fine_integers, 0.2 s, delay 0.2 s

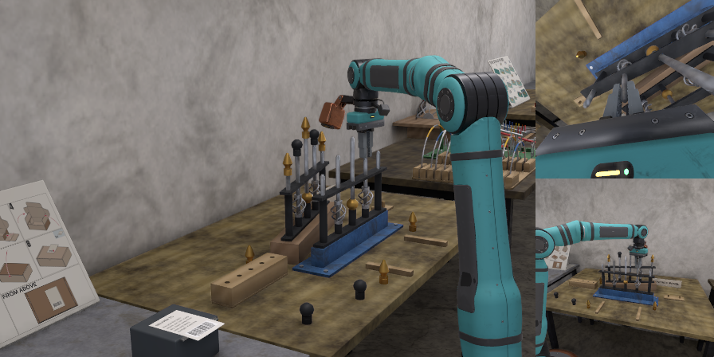R 625 -351 1017, 0 0 -100, 9 100 0, 11. Base. Camera -493 1232 1410, 67 -70 -23, -73 -68 -3
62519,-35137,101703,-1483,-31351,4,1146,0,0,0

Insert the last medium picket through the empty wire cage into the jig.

62492,-35176,101655,-1483,-31342,-8,2360,-2,-2,1
